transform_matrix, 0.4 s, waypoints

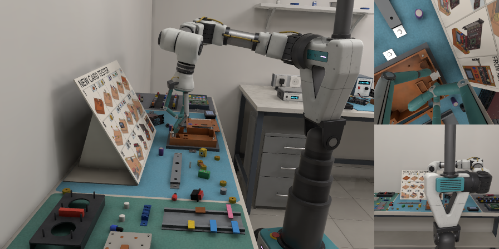R 564 -54 51, 14 -9 -99, 37 -92 13, 42, tips 0 -20 199, -36 -20 140, -17 10 199. Base. Camera 739 961 398, -21 -93 -31, -98 20 6
matrix: 0.920 0.367 0.138 0.564 0.380 -0.921 -0.088 -0.054 0.095 0.133 -0.987 0.051; gripper: 0.042; thumb: 0.000 -0.020 0.199; index: -0.036 -0.020 0.140; middle: -0.017 0.010 0.199
base: 0.000 0.000 0.000

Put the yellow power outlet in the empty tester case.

matrix: 0.920 0.367 0.137 0.563 0.380 -0.921 -0.088 -0.053 0.094 0.133 -0.987 0.057
